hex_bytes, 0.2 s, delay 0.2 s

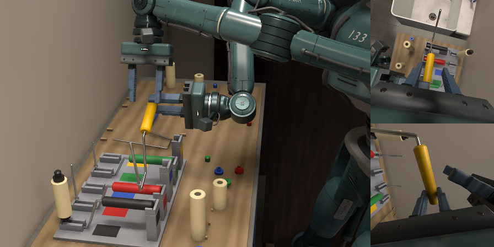R -83 519 1061, -99 1 16, -5 -96 -26, 23. L -100 480 1015, -7 92 -38, -98 0 18, 48. Base. Camera 807, -1 48 88, 100 2 0

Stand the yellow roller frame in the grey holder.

800800800800800800FFF8167E68DC80B8017E7906800800800
